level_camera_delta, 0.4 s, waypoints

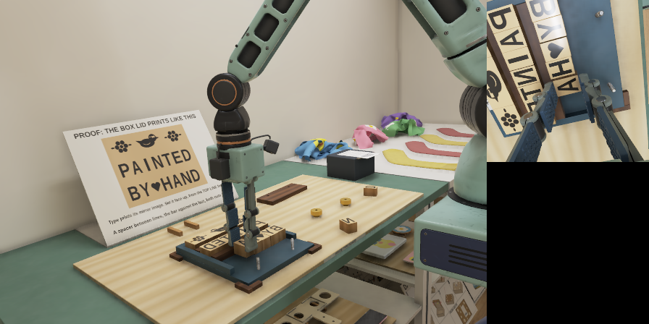R -28 317 734, 0 100 0, 71 0 -70, 33. Base. Camera 379, -2 22 97, 100 8 0

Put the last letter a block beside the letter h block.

R499504503500500500494 B500500500
